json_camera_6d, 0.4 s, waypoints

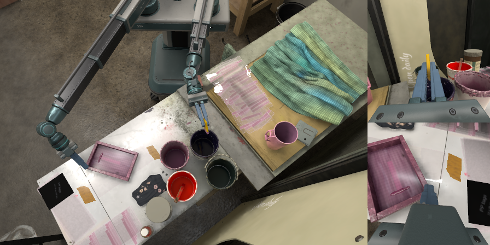R -454 202 1127, 48 73 49, -73 64 -24, 0. L 87 4 997, 24 88 -41, -97 23 -8, 6. Camera 1153, -1 -36 -93
{"right": {"position": [-0.454, 0.202, 1.127], "rotation": [0.493, 0.244, -0.835, -0.728, 0.641, -0.243], "gripper": 0.000}, "left": {"position": [0.087, 0.004, 0.997], "rotation": [-0.026, -0.413, -0.910, -0.970, 0.229, -0.076], "gripper": 0.006}}

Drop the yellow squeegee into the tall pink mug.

{"right": {"position": [-0.454, 0.202, 1.129], "rotation": [0.498, 0.251, -0.830, -0.727, 0.643, -0.242], "gripper": 0.000}, "left": {"position": [0.234, 0.007, 0.979], "rotation": [-0.058, -0.458, -0.887, -0.908, 0.393, -0.143], "gripper": 0.000}}
